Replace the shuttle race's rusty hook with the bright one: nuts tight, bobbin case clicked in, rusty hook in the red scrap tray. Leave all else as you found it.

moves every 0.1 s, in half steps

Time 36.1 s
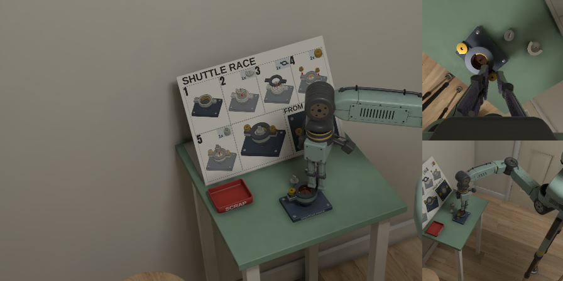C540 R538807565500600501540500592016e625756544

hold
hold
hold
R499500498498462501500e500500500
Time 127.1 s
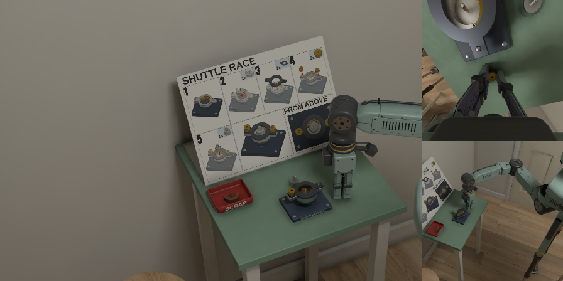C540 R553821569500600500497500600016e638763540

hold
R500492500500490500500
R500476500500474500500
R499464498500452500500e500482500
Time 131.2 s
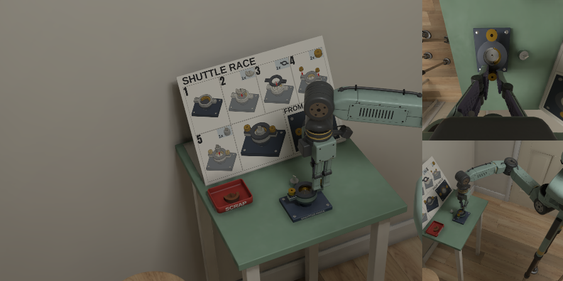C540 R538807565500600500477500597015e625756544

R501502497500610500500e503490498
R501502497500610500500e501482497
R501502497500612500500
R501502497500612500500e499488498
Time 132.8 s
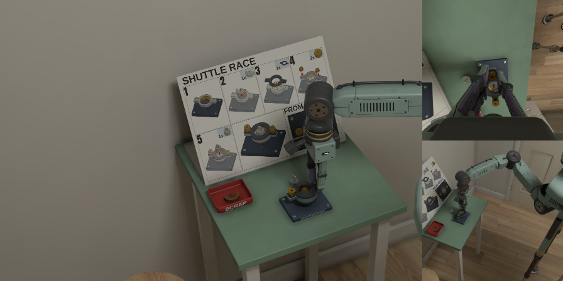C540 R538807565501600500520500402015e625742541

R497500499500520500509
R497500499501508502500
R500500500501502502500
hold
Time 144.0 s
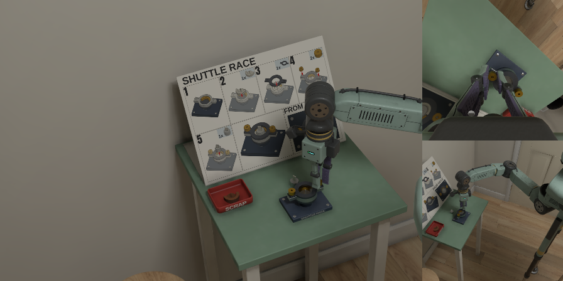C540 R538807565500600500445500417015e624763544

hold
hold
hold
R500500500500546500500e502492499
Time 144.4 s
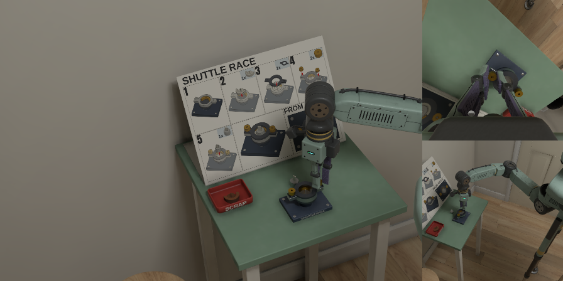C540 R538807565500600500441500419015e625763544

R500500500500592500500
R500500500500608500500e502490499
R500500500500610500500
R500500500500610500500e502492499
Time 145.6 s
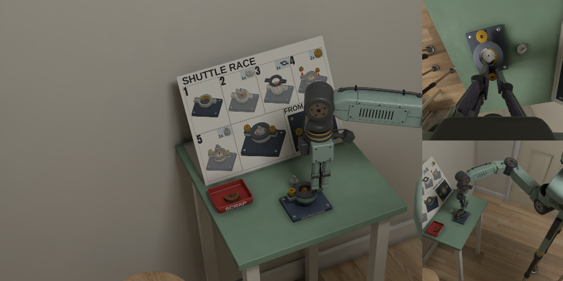C540 R538807565500600500499500600015e625756544

R499500498498610501500e505486497
R499500498500608500500
R499500498500612500500e501484497
R499500498500610500500
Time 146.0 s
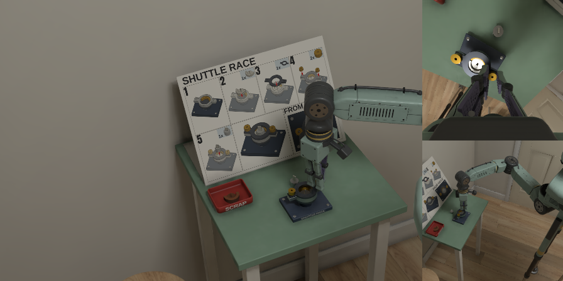C540 R538807565500600500573499569015e625753543

R499500498500610500500e501484497
R499500498500612500500
R499500498500610500500e502484496
R499500498501610502500
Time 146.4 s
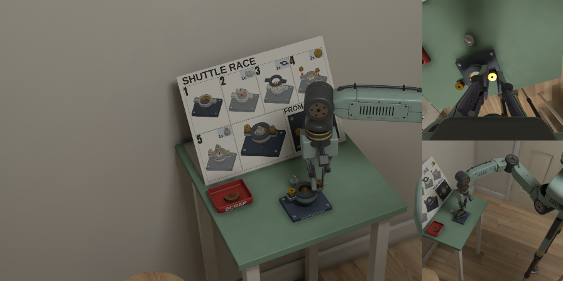C540 R538807565501600500600499492015e625750543

R499500498501610502500e501478495
R499498498500612500500
R497498499500612500500e501478495
R497498499500610500500
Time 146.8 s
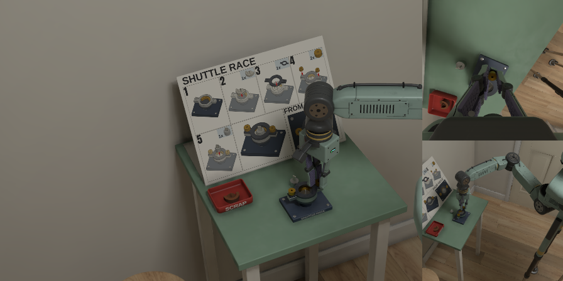C540 R538807565501600500561500421015e625746542

R499498498500604500500e499476494
R499498498501576502500
R499498498501544502510
R499498498500522500509
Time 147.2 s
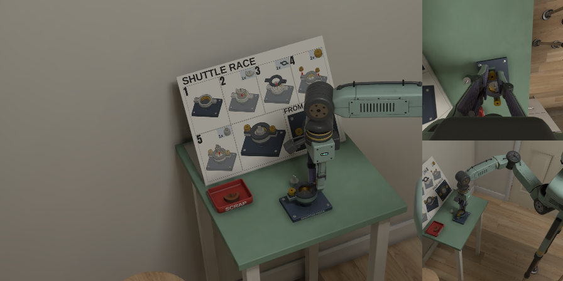C540 R538807565500600500516500401019e625743541

R500500500500508500500
R499500503500502500500
R501500502
R500500500
hold
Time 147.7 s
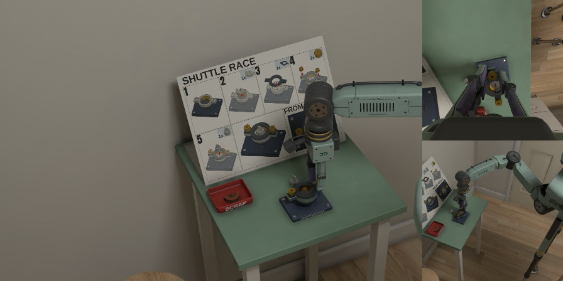C540 R538807565500600500514500401024e625742541

hold
hold
R500500500500456500500
R500500500500410500500e500516504
R500500500500396500500
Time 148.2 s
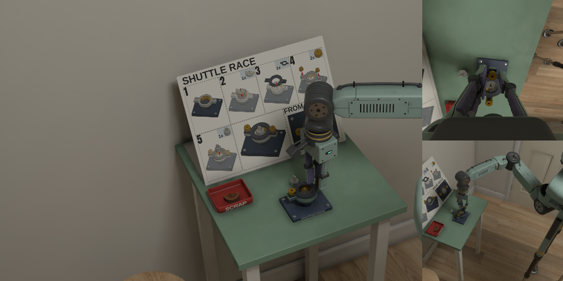C540 R538807565500600500554500416024e625744541

R500500500500392500500e500518504
R500500500500394500500
R500500500500396500500e502516503
R500500500500396500500
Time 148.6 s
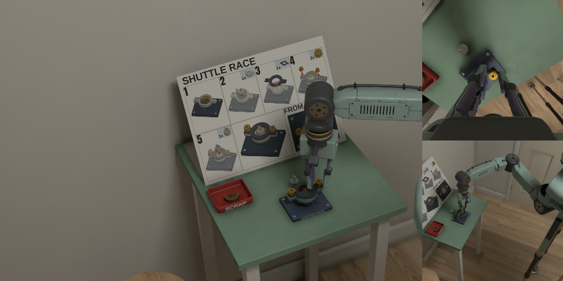C540 R538807565500600500598500480024e625749542

R500500500500392500500e498516504
R500502500500394500500
R500500500500394500500e499514503
R500500500502394499500
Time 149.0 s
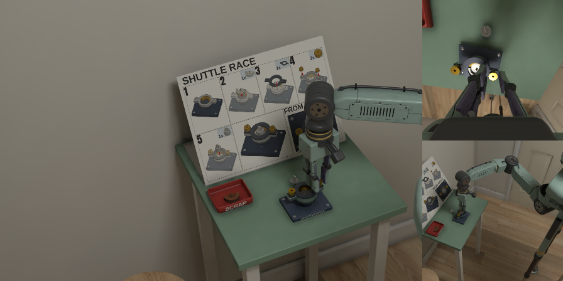C540 R538807565500600500582500557024e625752543

R500500500502394499500e501512502
R500502500500392500500
R500500500500392500500e497508502
R500500500500394500500
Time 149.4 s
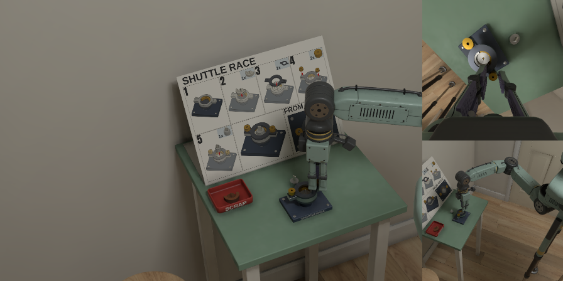C540 R538807565500600500515500599024e625755544

R500500500500396500500
R500500500500394500500e497510502
R500500500500392500500
R500500500500394500500e498506501
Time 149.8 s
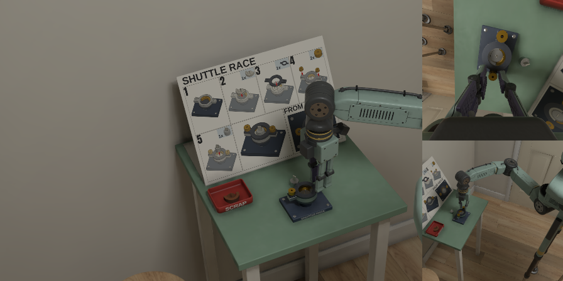C540 R538807565500600500440500580024e625758544

R500500500500392500500
R500500500502392499500e498506501
R500500500502394499500
R500500500500392500500e498508501
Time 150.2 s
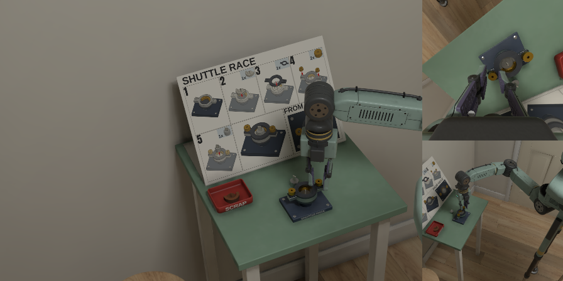C540 R538807565500600500401500511024e625760544

R500500500500398500500
R500500500500438500500
R499500498500480500500
hold
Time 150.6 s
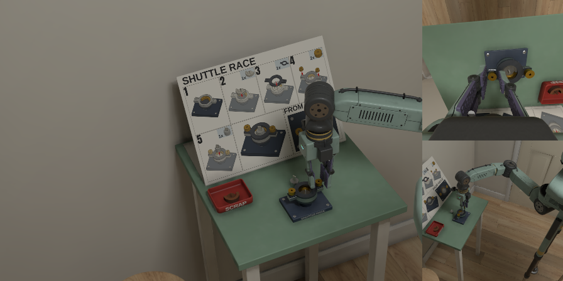C540 R538807565500600500404500473024e624761544

hold
R500500500500500500483
hold
hold
hold
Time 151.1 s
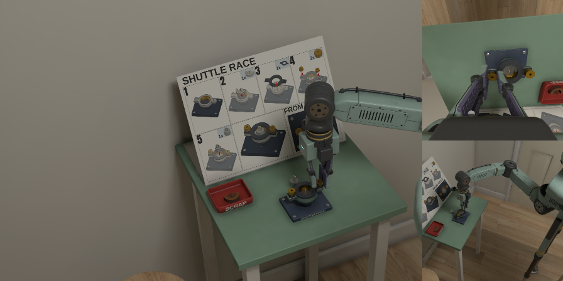C540 R538807565500600500404500473016e625761544

R500500500
hold
hold
hold
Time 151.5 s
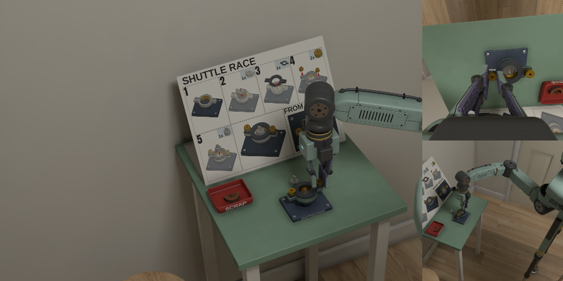C540 R538807565500600500404500473015e625761544

R500500500500542500500e502490499
R500500500500584500500
R500500500500598500500
R500500500500598500500e502494499
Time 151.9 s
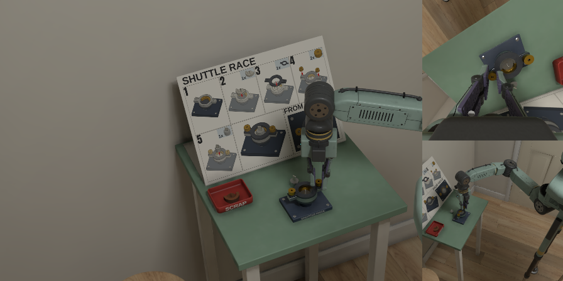C540 R538807565500600500403500523015e625760544

R499500498500598500500
R499500498500598500500e503488498
R499500498500600500500
R501500497500600500500e503488498
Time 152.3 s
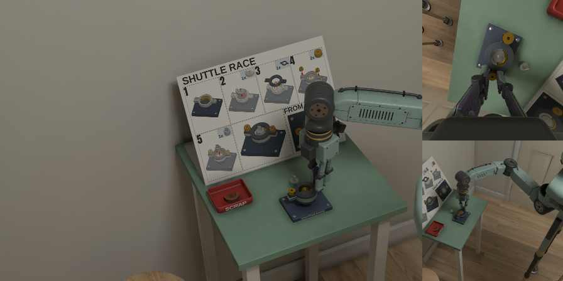C540 R538807565500600500444500583015e625758544

R501500497498600501500
R499500498498598501500e503490498
R499500498500600500500
R499500498500598500500e499486498
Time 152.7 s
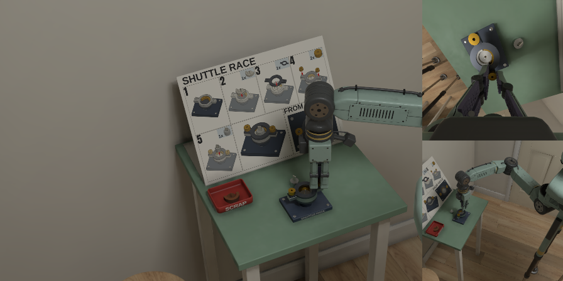C540 R538807565500600500515500599015e625756544

R499500498500600500500
R499500498500600500500e499488498
R499500498498598501500
R499500498501600502500e501484497
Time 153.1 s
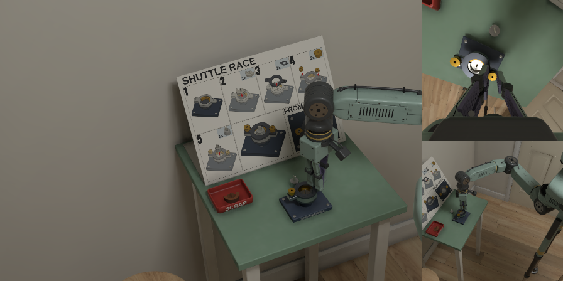C540 R538807565501600500578499562015e625753543

R499500498501600502500
R497500499501600502500e501484497
R497500499498588501500
R499500498498576501500
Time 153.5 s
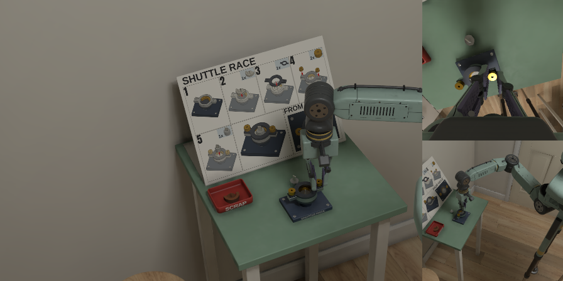C540 R538807565501600500600500496015e625750543

R499500498500570500500e502486496
R497500499500572500500
R498500501501570502500
R497500499501570502500e502486496
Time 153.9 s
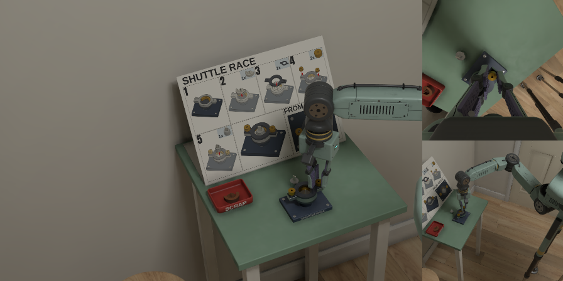C540 R538807565500600500584500446015e625748542

R497498499500570500500
R499498498500566500500
R500498500500540500500
hold
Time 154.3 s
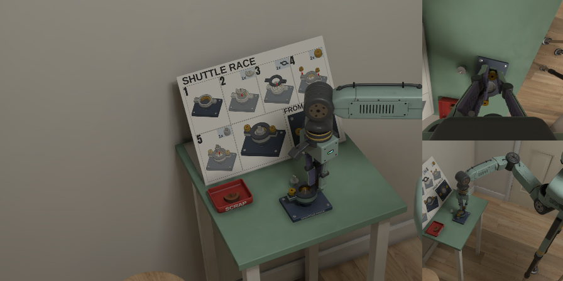C540 R538807565501600500554500416015e625746542

hold
R500498500501502502510
R500498500501502502509
hold
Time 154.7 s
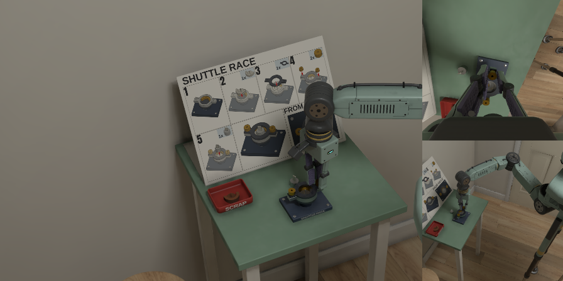C540 R538807565500600500553500415021e625746542

hold
hold
hold
R498486501500486500490
R496474505500468500500e495490499
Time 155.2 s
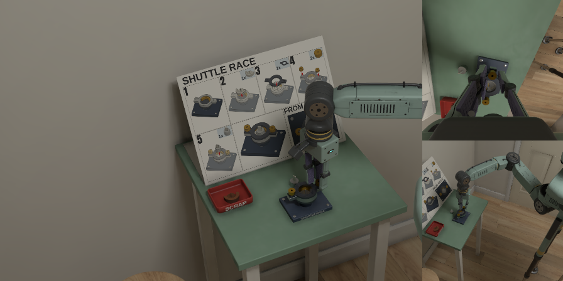C540 R538806565500600500556500417021e625745542

R487476517499446498500e479496503
R476486527499426498500e466508508
R471496530500416500500e467518510
R472498532500412500500e464516509
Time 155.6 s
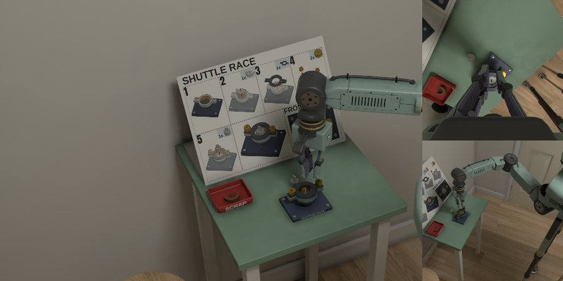C540 R533802570500600500589500455014e619747543

R472498532500412500500e461516508
R471502533500410500500e465518507
R471508533501410502500e465518507
R474514531501410502500e468516505
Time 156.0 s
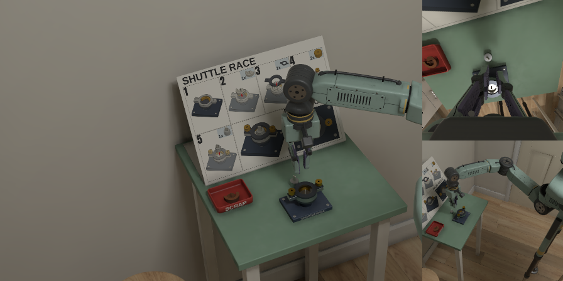C540 R527802577500600499598500521014e611750545

R478522526502414499500
R482528522502418499500
R489532513500438500500
R495526507501462502500
